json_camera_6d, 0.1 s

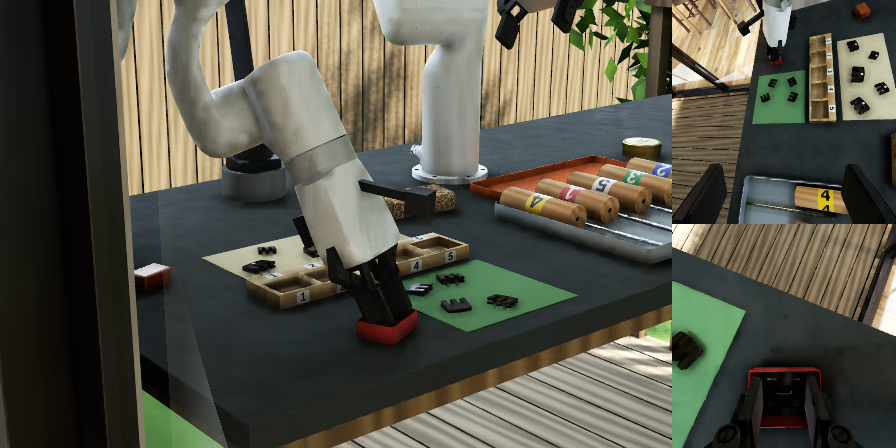R 50 81 1215, 41 91 4, -50 26 -83, 35. L 259 -257 1472, -34 86 -38, -63 9 77, 89. Camera 1270, -1 -96 -29
{"right": {"position": [0.050, 0.081, 1.215], "rotation": [0.766, -0.318, -0.559, -0.497, 0.258, -0.828], "gripper": 0.035}, "left": {"position": [0.259, -0.257, 1.472], "rotation": [-0.701, -0.498, -0.510, -0.627, 0.091, 0.774], "gripper": 0.089}}

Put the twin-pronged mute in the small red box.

{"right": {"position": [0.050, 0.073, 1.213], "rotation": [0.767, -0.318, -0.558, -0.497, 0.256, -0.829], "gripper": 0.044}, "left": {"position": [0.259, -0.257, 1.472], "rotation": [-0.701, -0.498, -0.510, -0.627, 0.091, 0.774], "gripper": 0.089}}
